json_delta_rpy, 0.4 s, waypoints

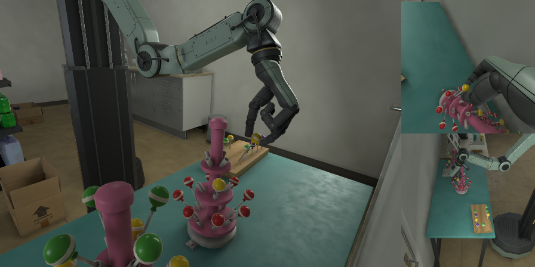R 652 187 229, -19 -40 -90, 83 42 -36, 9, tips 20 37 148, 21 77 150, 9 54 76, -13 51 68. Base. Camera 993 -219 418, -77 54 -35, 57 82 3

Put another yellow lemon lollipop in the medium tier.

{"arm": {"position": {"x": 44.2, "y": -32.9, "z": -8.9}, "rotation": {"roll": -6.0, "pitch": 0.4, "yaw": -4.9}, "grip": 0.00, "thumb": {"thumb_x": 1.0, "thumb_y": 9.6, "thumb_z": -2.5}, "index": {"index_x": 1.0, "index_y": -9.0, "index_z": -2.2}, "middle": {"middle_x": 0.0, "middle_y": -0.9, "middle_z": 0.5}, "ring": {"ring_x": 0.0, "ring_y": -0.3, "ring_z": 0.4}}, "base": {"forward": 0.1, "left": 0.0, "turn_left": 0.0}}
